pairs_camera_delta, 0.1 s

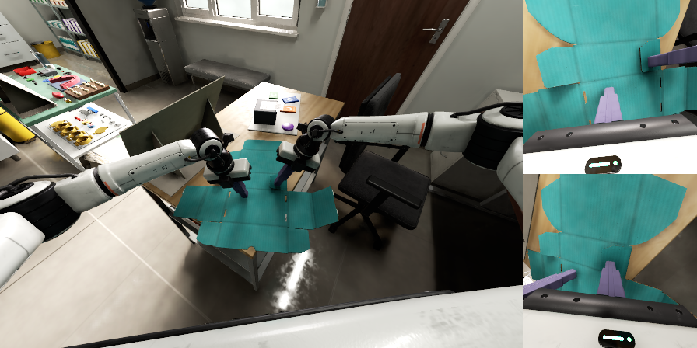R 61 29 644, -37 58 73, 92 30 23, 0. L -60 69 617, 26 54 80, 96 -11 -24, 0. Base. Head -7 50. Camera 1332, 0 -65 -76

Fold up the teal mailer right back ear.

R: position x=+7 y=-10 z=-12 rotation rx=+0.0 ry=+1.9 rz=-1.6 | L: position x=-1 y=+6 z=+5 rotation rx=-0.3 ry=-0.3 rz=+0.1 grip=+1
